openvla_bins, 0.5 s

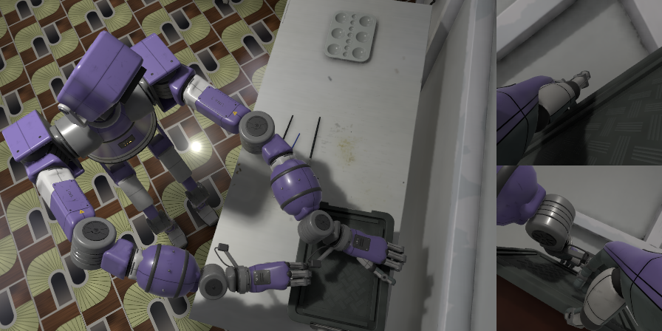R 125 266 1095, 70 15 70, 71 -24 -66, 31, tips 16 24 124, 21 69 126, 4 70 125, -12 71 122. L 346 257 1121, 53 48 70, -80 0 60, 0, tips 64 -95 80, 23 -81 105, 5 -84 112, -13 -78 106. Camera 1265, -10 -40 -91

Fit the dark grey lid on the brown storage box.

113 122 126 127 128 128 208 127 98 131 128 148 128 128 148 128 128 147 128 139 128 120 123 147 120 0 128 128 128 127 129 128 128 128 128 128 126 129
